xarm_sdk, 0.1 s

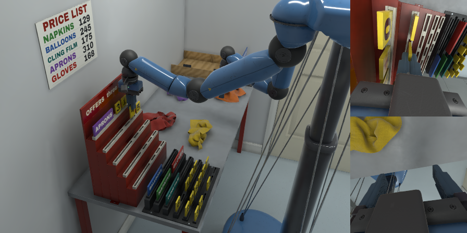R 370 -342 212, 0 0 -100, 0 -100 0, 94. L 680 144 326, 1 0 -100, -100 0 -1, 5. Base. Camera 66 1286 1097, 28 -79 -54, -94 -34 1
right.set_servo_cartesian([370.3, -342.0, 212.2, -180.0, -0.1, 0.0])
right.set_gripper_position(850)
left.set_servo_cartesian([680.1, 143.9, 326.0, -179.7, 0.1, -89.9])
left.set_gripper_position(44)
base.move(0.0, 0.0, 0.0)

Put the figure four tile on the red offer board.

right.set_servo_cartesian([370.9, -342.0, 212.0, -180.0, -0.1, 0.0])
left.set_servo_cartesian([681.0, 142.4, 323.6, -179.8, 0.1, -89.9])
left.set_gripper_position(0)
base.move(0.1, 0.0, 0.0)
